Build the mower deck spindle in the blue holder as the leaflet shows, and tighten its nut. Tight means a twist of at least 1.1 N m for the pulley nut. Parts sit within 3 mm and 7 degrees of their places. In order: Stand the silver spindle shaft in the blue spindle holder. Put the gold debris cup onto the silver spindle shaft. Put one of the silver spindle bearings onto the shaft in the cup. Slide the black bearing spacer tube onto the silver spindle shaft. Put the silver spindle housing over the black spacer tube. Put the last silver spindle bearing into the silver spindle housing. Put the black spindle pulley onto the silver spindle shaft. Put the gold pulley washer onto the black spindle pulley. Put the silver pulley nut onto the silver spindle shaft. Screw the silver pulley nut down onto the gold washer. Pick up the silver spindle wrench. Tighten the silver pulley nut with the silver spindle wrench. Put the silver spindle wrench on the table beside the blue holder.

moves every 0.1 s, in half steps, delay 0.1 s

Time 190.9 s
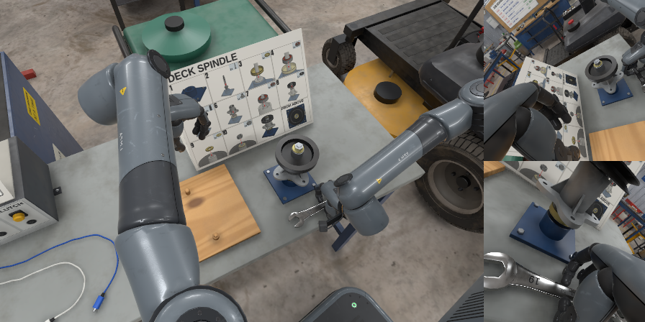C559 R558701340500600502483498598006t517530606i525561608m506544568r487541560e630622364 L473628348500600500431500428034t517478623i526428625m506428624r487460567e490580253

hold
R502502501m500501498
Rm500501498r500501499
hold
hold
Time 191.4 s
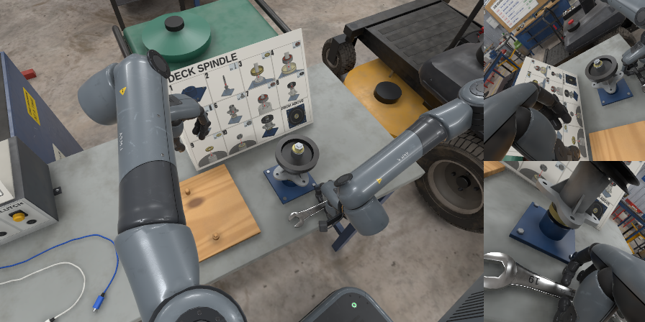C559 R559701340500600502483498598006t517530606i525560608m506545564r487542557e630622364 L473628348500600500431500428034t517478623i526428625m506428624r487460567e490580253

hold
hold
R500500500
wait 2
R502496501t500506499i499494498
R502492501
R500488500
R500486500t501503499i500496499m500500501r500500501
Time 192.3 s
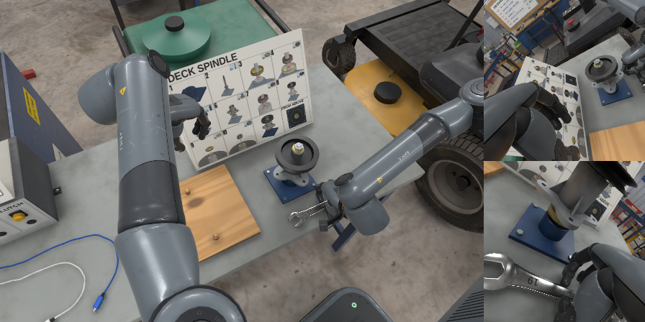C559 R559700340500600502483498598005t516531607i525560609m506545564r486542557e630621365 L473628348500600500431500428034t517478623i526428625m506428624r487460567e490580253

R500488500
Rm500499503r500499502
Rt501505498i500495498r500499502
R500498500
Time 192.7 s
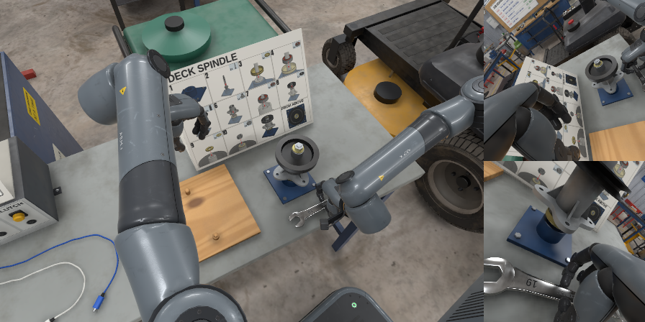C559 R559698340500600502483498598006t516530608i525560610m506544565r487542558e630621365 L473628348500600500431500428034t517478623i526428625m506428624r487460567e490580253

hold
hold
R501490498
R502482496e495486502
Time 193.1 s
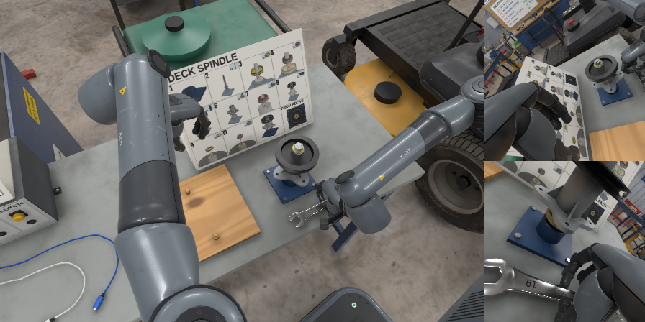C559 R559698340500600502483498598005t516530608i525559610m506544567r487542559e630621365 L473628348500600500431500428034t517478623i526428625m506428624r487460567e490580253

R503476495e493476505
R503474493e493474505
R504472491e496478505
R504472491
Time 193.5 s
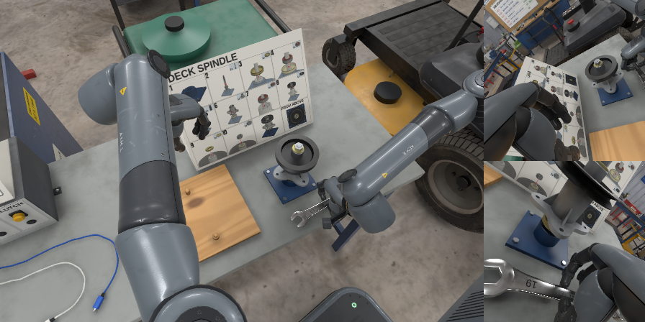C559 R559694339500600503483497598005t516530608i525559610m506544567r487542559e629616366 L473628348500600500431500428034t517478623i526428625m506428624r487460567e490580253

R503482495
hold
hold
R503472495
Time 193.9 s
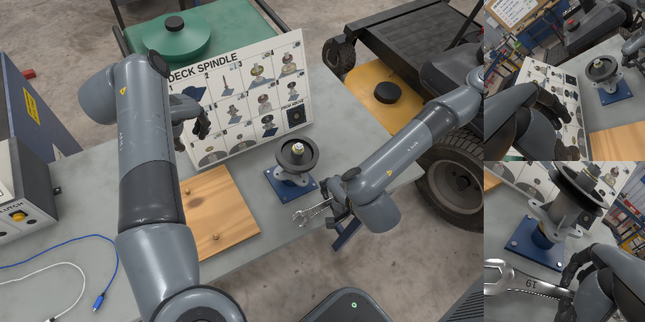C559 R560690338500600503483497598005t516530608i525559610m506544567r487542559e629614366 L473628348500600500431500428034t517478623i526428625m506428624r487460567e490580253

R504442491
R503426495500498500500
R501420503498496499500
R497408516498492499500
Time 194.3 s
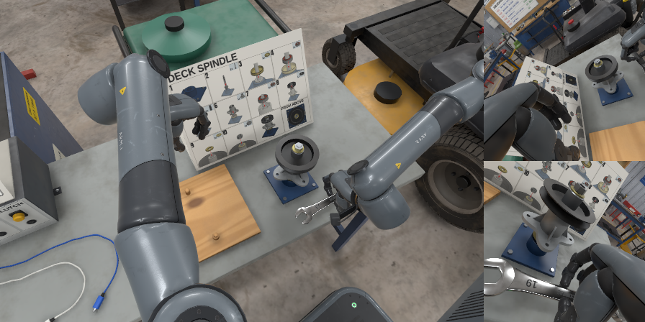C559 R560680337500600503482497598005t516530608i525559610m506544567r487542559e629609367 L473628348500600500431500428034t517478623i526428625m506428624r487460567e490580253

R493402528500490500500
R490400535499488502500
R486406542499486502500e545452504
R484428552500480500500e552466503
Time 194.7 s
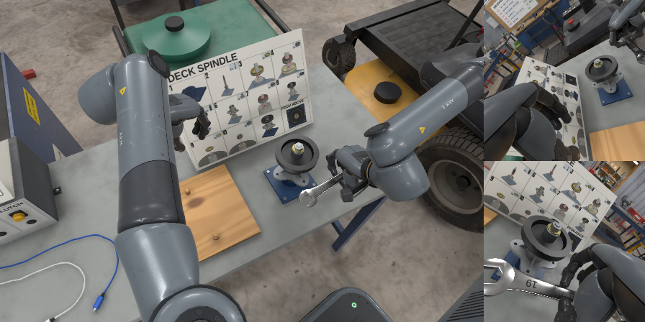C559 R559659342499600502475498597005t516530608i525559610m506544567r487542559e636596369 L473628348500600500431500428034t517478623i526428625m506428624r487460567e490580253

R481452564497474501500
R475474576497468501500
R471490588497466501500
R471498593496464503500
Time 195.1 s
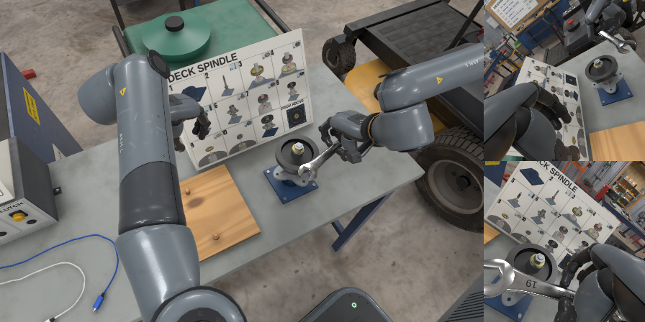C559 R553647358499600500454500589005t516530608i525559610m506544567r487542559e650591369 L473628348500600500431500428034t517478623i526428625m506428624r487460567e490580253

R471500593498464504500
R471500593498464504500
R471502593498464504500
R472506591498466504500
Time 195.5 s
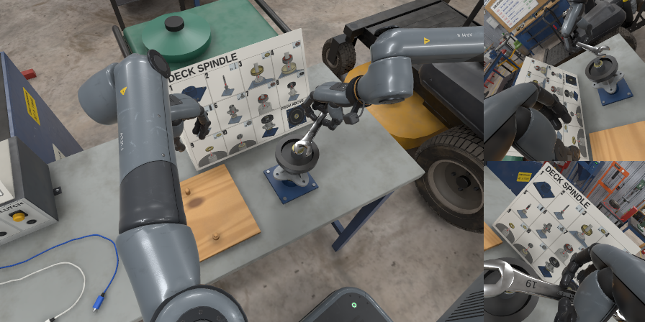C559 R547647378498600497431501573005t516530608i525559610m506544567r487542559e654594369 L473628348500600500431500428034t517478623i526428625m506428624r487460567e490580253

R472514586496466503500
R475526570496470503500
R481534549498478504500
R490534511499488502500
